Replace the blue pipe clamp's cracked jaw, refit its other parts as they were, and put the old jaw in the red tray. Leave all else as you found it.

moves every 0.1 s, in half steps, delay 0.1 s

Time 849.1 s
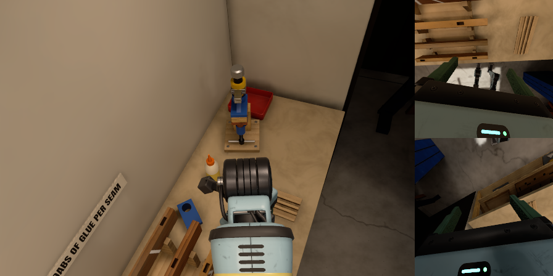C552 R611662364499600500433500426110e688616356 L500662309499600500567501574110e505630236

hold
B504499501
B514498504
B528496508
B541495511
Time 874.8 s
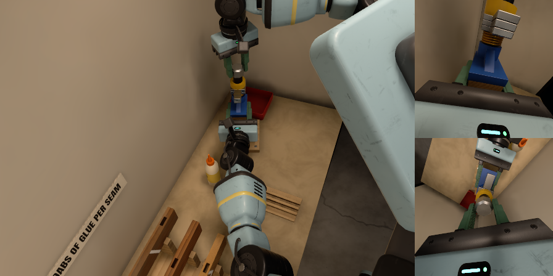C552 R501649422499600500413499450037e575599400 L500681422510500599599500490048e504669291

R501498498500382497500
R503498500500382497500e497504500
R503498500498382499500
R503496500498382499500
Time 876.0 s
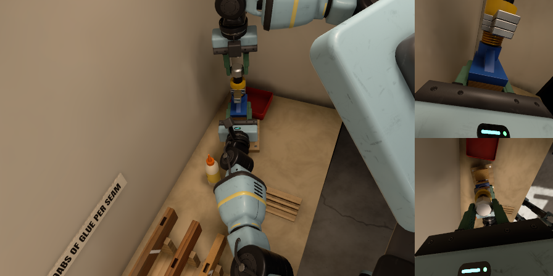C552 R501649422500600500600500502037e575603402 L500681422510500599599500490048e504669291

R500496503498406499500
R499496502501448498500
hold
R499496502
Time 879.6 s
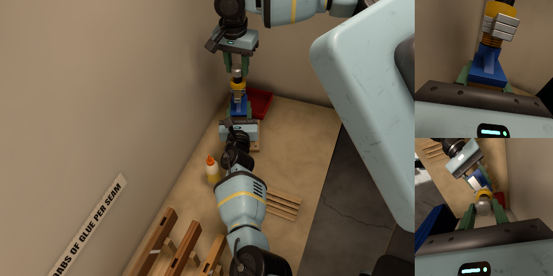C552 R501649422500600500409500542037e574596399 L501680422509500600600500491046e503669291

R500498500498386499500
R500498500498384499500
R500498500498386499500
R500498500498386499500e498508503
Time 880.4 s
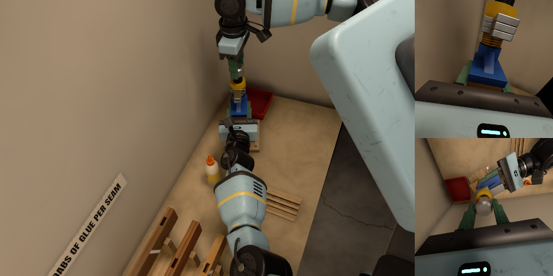C552 R501649422499600500483500401037e575601401 L501680422509500600600500491046e503669291

R500498500498386499500e500504500
R500498500498386499500
R500498500498384499500
R500498500498384499500e500504500
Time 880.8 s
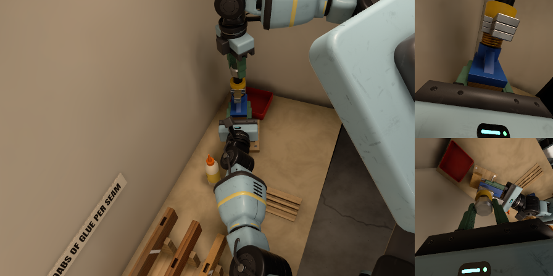C552 R501649422500600500556500417037e575602401 L501680422509500600600500491046e503669291

R500496500498386499500
R500496500498386499500
R502496501498386499500e497504500
R500496500498386499500
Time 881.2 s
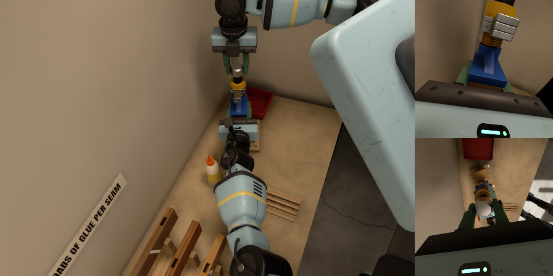C552 R501649422499600500600501501037e575603402 L501680422509500600600500491046e504669291

R500496500500386497500
R500494500500404497500e493498495
R500490500500448497500
R500490500500484500500
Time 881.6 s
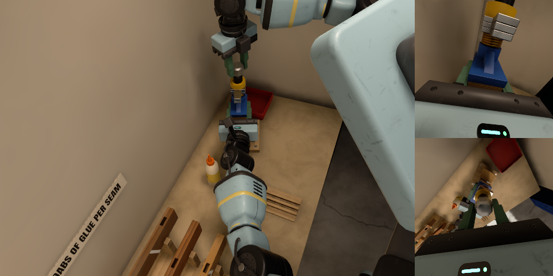C552 R501648422501600500579499562037e574604401 L501680422509500600600500491046e503669291

hold
hold
hold
R498500499
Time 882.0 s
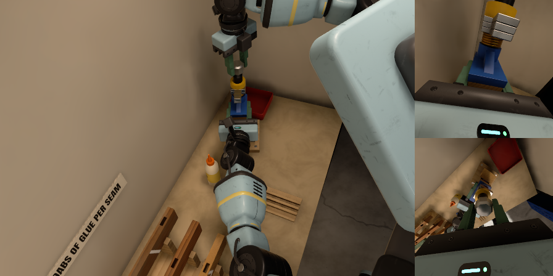C552 R501647422500600500578500563037e574603401 L501680422509500600600500491046e503669291

hold
R500498500
R500480500
R502456501
R521456505500506500500
R545474512500512500500
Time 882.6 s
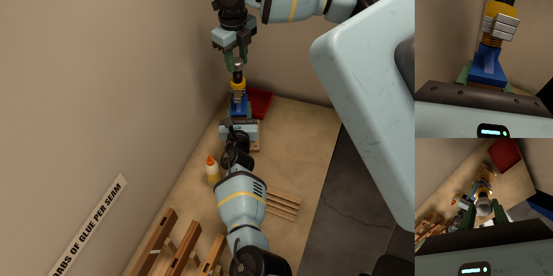C552 R501642422500600500578500563037e574601400 L501680422509500600600500491046e503669291

R576502524500520500500
R599526530500526500500e606502558
R600546528500528500500
R586558524498528499500
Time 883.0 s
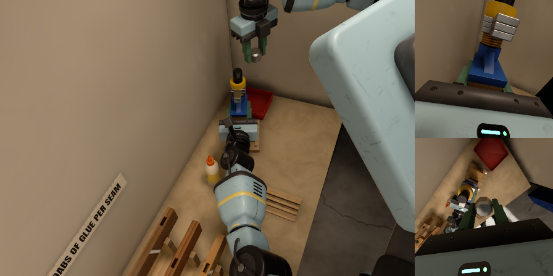C552 R517642426500600500586500551037e590600410 L501680422509500600600500491046e503669291

R566578517498528499500
R547592513500528500500
R530606509500528500500e533540516
R518614505500528500500e519540511 L497498500
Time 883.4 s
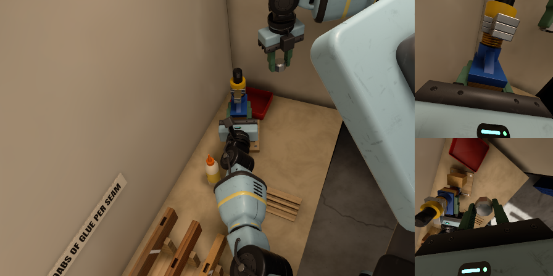C552 R532659431500600500595500531037e607608417 L501680422509500600600500491046e503669291

R515618503500528500500e511540508 L496484499
R514620505500528500500 L496466499
R513620502500528500500 L497446500
R513622502500528500500 L497446500
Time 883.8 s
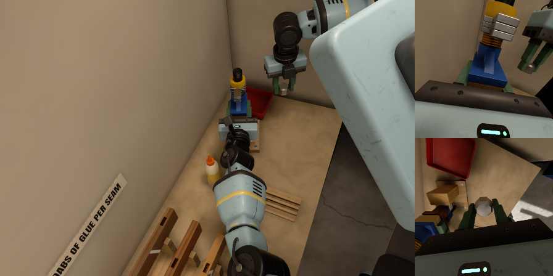C552 R536685432500600500600500509037e610617419 L501678422509500600600500491046e502668290

R510612502502524501500e494544501 L497440500
R509602501499518502500e488538499 L497438500
R506590499499512502500e485536497 L496438499
R501576498 L496438499
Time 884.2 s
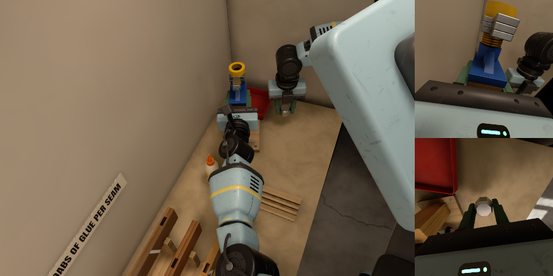C552 R539713432500600499599499490037e608630419 L501666422509501600600500491046e495661290

R498558499 L496440499
R498544499 L496440502
R500522500 L496440502
L496440499
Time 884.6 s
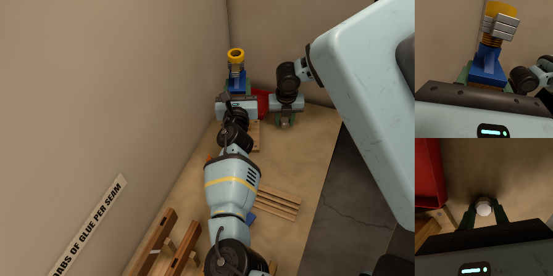C552 R540725432500600499599500489037e606634418 L501656422509501600600500491046e492655290

L496440499502500501500
L496442499
L496448499
L497456500
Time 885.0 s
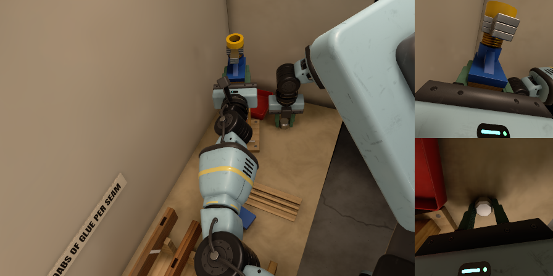C552 R539725433500600500599500489037e606635418 L500644422509501600600500491046e488646290

L504470501
hold
hold
hold
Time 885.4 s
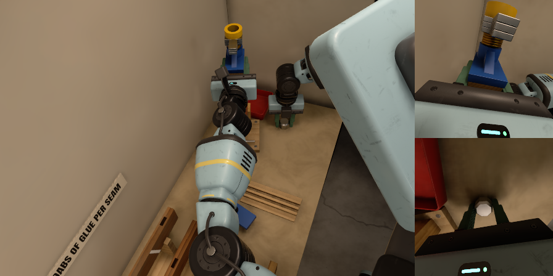C552 R539725433500600500599500489037e606635418 L500639422509500600600500491046e487642290

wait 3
L501496498
hold
hold
R501500498500500500521 L494494481501498498500
R500496500 L487492459501496498500
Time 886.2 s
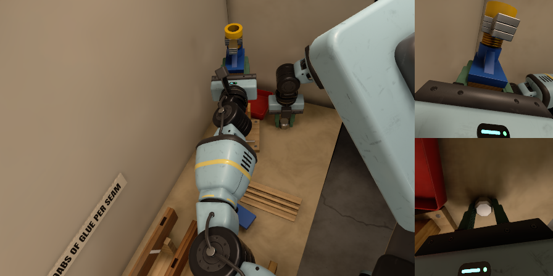C552 R539725433500600500599500489037e606635418 L500638422509500600600500491046e487642290

R500474500 L480492442500492500500
R498446499 L479492432502490501500
R496430492504500501500 L478490426502490501500e463516435
R489422480508500499504 L476492422500490500500e462508432
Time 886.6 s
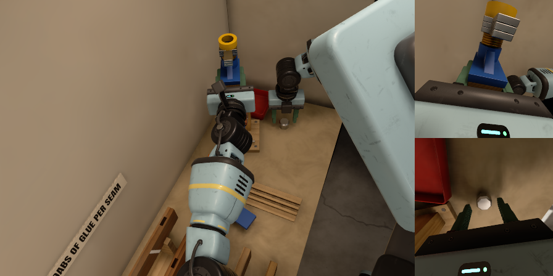C552 R539715432500600501599500489058e608630419 L495637406501500600600500499046e478647276

R478414462517500497500e493450500 L475490421500490500500
R467410445524500497503e479444495 L473492420500490500500
R463408435527500497500e465446490 L475490421500490500500
R459408432527500497504e448446483 L476490420500490500500
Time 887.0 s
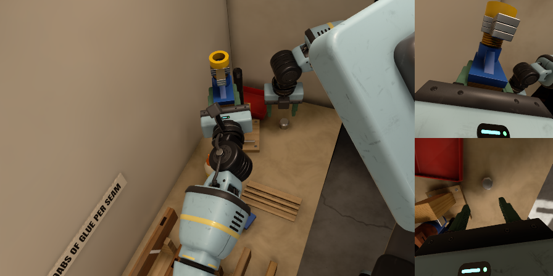C552 R532696421502599516599500489065e604619418 L489636388493500600600499507046e472650260

R461412434527498497500e444446478 L475492421499490502500
R459410432528498498503e437444471 L475490421500490503500
R458414434528500498500e429448462 L475492421502490501500
R456422440527500497500e425450454 L475494421500490500500
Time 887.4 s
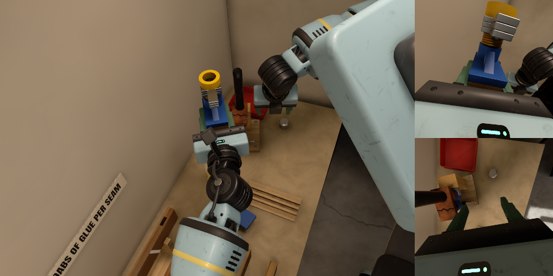C552 R524679408503594534599500490072e594610414 L485635373487500599599500513046e469650248

R447448460527500497500 L475490421500488500500
R438484484527500497500 L475492421500488500500
R430518509527498497500 L475492421500490500500
R427542527526498498500 L475492421500490500500
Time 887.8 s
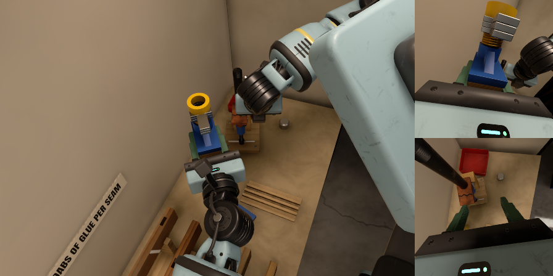C552 R511670401505585553599500490072e578602404 L479633355478500598598500522046e468650232

R440544529518500498500 L475492421500490500500e507482420
R459532523513500499500 L475492424500490500500e512478420
R479518512 L479490429500490500500e516480425
L480492437500492500500e517482434
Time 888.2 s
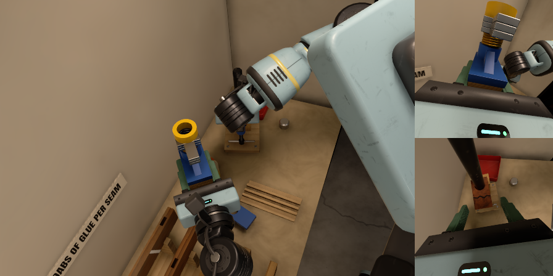C552 R499678406507577564599500490072e564610395 L473632336470500595595500530046e471646210

L485496452500494500500e516486450
L488496465500494500500e512488462
L494496481
hold
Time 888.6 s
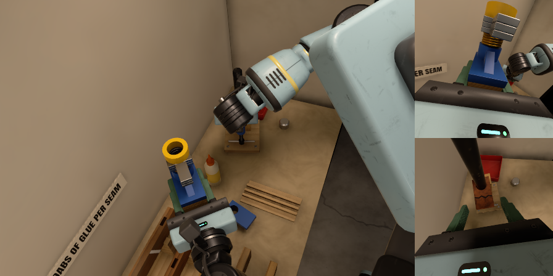C552 R500678407506577564600500490072e564610395 L470631328466500594594499534046e474644201

hold
hold
hold
R501516513
R500532524502502501500
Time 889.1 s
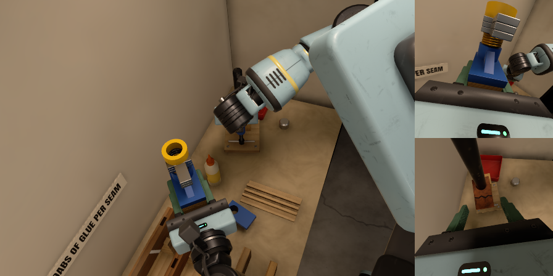C552 R499680408506577564600500490072e564611395 L470631328466500594594499534046e474644201

R502538528
R502534528
R503532527
R504530522500500500500
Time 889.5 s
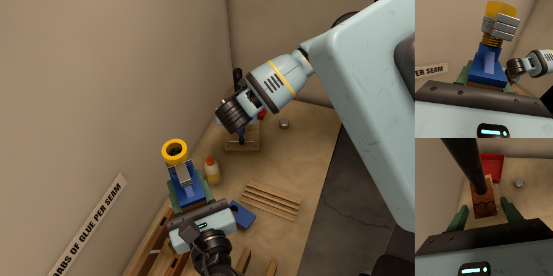C552 R500688414507576564599500489072e565616397 L470631328466500594594499534046e473644201

R502516514
hold
R500500500
R500500500500500500464
hold
